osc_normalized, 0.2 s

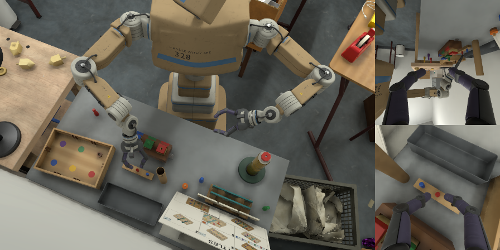R 571 -241 870, 55 10 -83, 17 -99 0, 26, tips 0 -21 146, 0 21 146. L 394 99 981, -1 -86 -52, 100 -1 0, 48, tips 0 32 146, 0 -32 146. Base. Camera 845 -24 2100, -36 0 -93, -5 100 2

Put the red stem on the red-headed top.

[0.034, 0.003, -0.109, 0.000, 0.000, 0.000, 0.58, 0.000, 0.000, 0.000, 0.000, 0.000, 0.000, 0.000, 0.000, 0.000, 0.000, 0.000, 0.000, 0.24, 0.000, 0.000, 0.000, 0.000, 0.000, 0.000, 0.000, 0.000, 0.000]
